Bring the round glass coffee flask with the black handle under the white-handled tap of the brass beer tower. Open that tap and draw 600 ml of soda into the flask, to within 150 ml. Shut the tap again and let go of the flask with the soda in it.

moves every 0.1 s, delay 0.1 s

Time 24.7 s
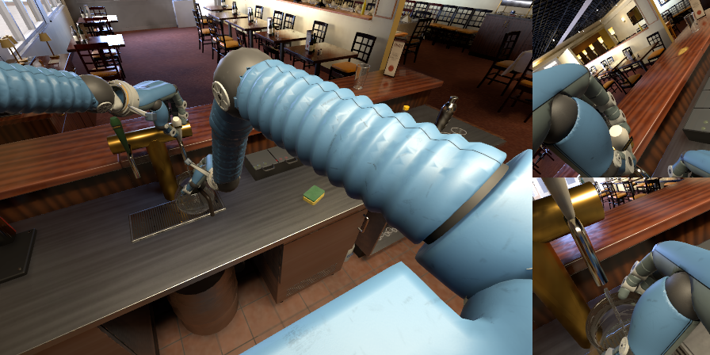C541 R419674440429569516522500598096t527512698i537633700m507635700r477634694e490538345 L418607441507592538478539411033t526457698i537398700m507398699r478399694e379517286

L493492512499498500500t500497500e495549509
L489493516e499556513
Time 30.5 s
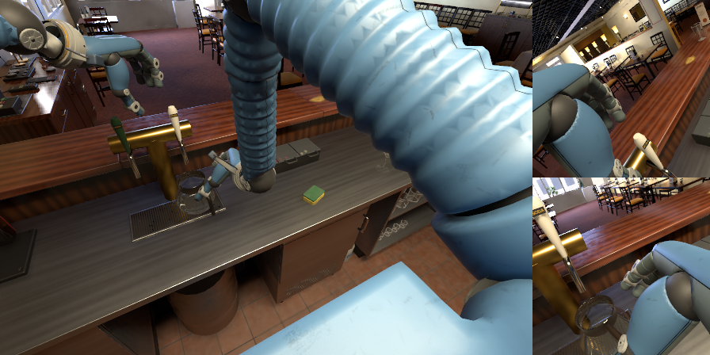C541 R446647413429569516522500598140t526491698i537658700m507658700r478659694e496502339 L408575424507593536480537409089t526482698i537368700m507368700r478368694e364499267

hold
hold
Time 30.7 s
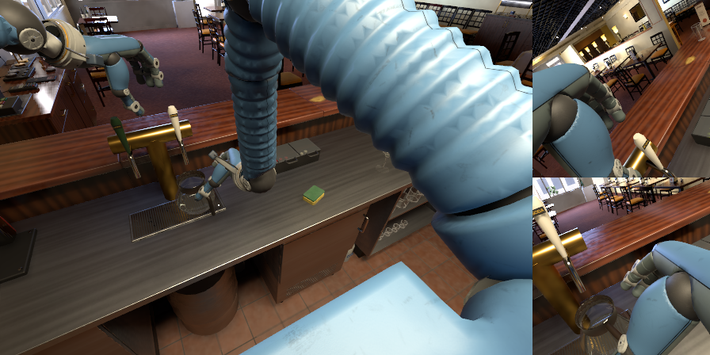C541 R446647413429569516522500598140t526491698i537658700m507658700r478659694e497502339 L408575424507593536480537409089t526482698i537368700m507368700r478368694e364499267

L502497497
L502497496
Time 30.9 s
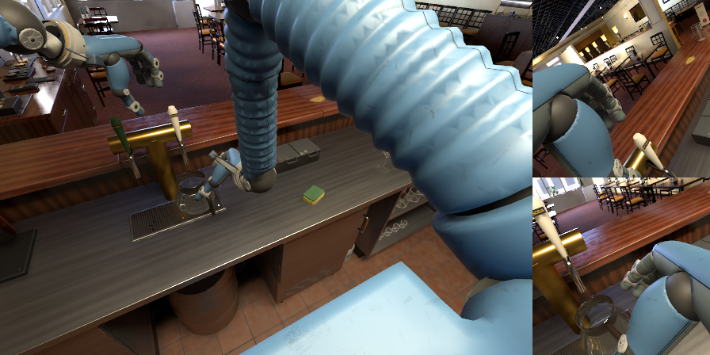C541 R446647413429569516522500598140t526491698i537658700m507658700r478659694e497502339 L408575424507593536480537409089t526482698i537368700m507368700r478368694e364499267

hold
hold
